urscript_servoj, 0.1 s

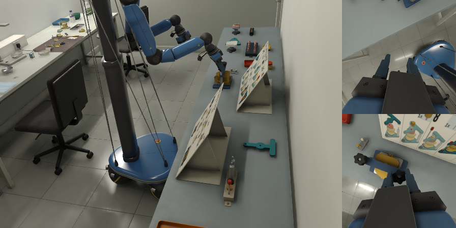R joints -13 8 97 0 -81 -1, 566 -100 990, 41 10 -91, 24 -97 0, 35. L joints -4 -19 130 1 -90 -46, 388 188 1015, 37 -5 -93, -73 -64 -25, 48. Torso joints 832. Base. Camera 291 -1877 1823, -3 84 -54, 100 -2 -9
servoj([-0.2308, 0.1470, 1.6960, 0.0067, -1.4082, -0.0164]) # right
rq_move(161) # right
servoj([-0.0724, -0.3280, 2.2739, 0.0230, -1.5691, -0.8064]) # left
rq_move(125) # left
set_torso([0.832])
set_base([0.000, 0.000, 0.0000])

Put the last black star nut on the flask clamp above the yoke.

servoj([-0.2309, 0.1476, 1.6946, 0.0063, -1.4076, -0.0161]) # right
rq_move(190) # right
servoj([-0.0304, -0.4150, 2.3309, 0.0072, -1.5099, -0.7068]) # left
set_base([0.000, 0.000, -0.0006])
